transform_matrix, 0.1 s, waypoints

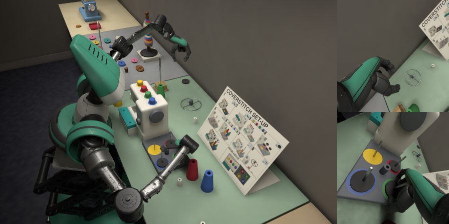R 483 -162 27, 1 0 -100, -1 100 0, 29, tips 16 17 107, 16 78 108, 7 45 63, -10 43 56, -22 42 51. L 558 264 317, -1 0 -100, -100 0 1, 39, tips 15 -20 125, 24 -73 126, 6 -74 126, -10 -40 66, -21 -39 60. Base. Camera 305 -1005 1008, 11 77 -63, 99 -15 0
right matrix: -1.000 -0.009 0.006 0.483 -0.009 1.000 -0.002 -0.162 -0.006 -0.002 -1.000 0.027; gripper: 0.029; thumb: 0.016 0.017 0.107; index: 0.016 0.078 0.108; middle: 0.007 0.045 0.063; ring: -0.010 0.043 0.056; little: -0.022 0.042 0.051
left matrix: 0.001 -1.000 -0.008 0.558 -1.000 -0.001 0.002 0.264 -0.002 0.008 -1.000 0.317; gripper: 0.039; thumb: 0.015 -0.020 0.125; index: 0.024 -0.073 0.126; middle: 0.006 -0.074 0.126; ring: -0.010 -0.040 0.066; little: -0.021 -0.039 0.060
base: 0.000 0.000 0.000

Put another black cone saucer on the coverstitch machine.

right matrix: -1.000 -0.004 0.005 0.483 -0.004 1.000 -0.001 -0.162 -0.005 -0.001 -1.000 0.030; gripper: 0.028; index: 0.016 0.079 0.108; little: -0.021 0.042 0.051
left matrix: 0.005 -1.000 -0.011 0.558 -1.000 -0.005 0.000 0.265 0.000 0.011 -1.000 0.317; thumb: 0.015 -0.019 0.125
